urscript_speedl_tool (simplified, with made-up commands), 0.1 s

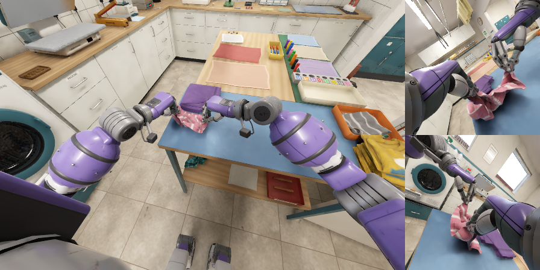R 14 382 361, -39 89 23, -73 -45 51, 0, tips 15 43 124, 23 50 126, 4 50 126, -13 47 122. L -102 370 391, 28 83 48, -43 56 -71, 0, tips 12 -43 125, 22 -48 125, 1 -50 127, -13 -47 122. Base. Camera 500, 0 80 60, 100 0 0

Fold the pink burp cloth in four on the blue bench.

right: speedl(in_tool([-0.028, -0.006, -0.114, -0.09, -0.10, 0.18]), a=5)
right: rq_move(255)
right: set_thumb([0.000, 0.000, 0.000])
right: set_index([0.000, 0.000, 0.000])
right: set_middle([0.000, 0.000, 0.000])
right: set_ring([0.000, 0.000, 0.000])
left: speedl(in_tool([0.013, -0.057, -0.060, 0.00, 0.00, 0.00]), a=5)
left: rq_move(254)
left: set_thumb([0.000, 0.000, 0.000])
left: set_index([0.000, 0.000, 0.000])
left: set_middle([0.000, 0.000, 0.000])
left: set_ring([0.000, 0.000, 0.000])
set_base([0.000, 0.000, 0.00])
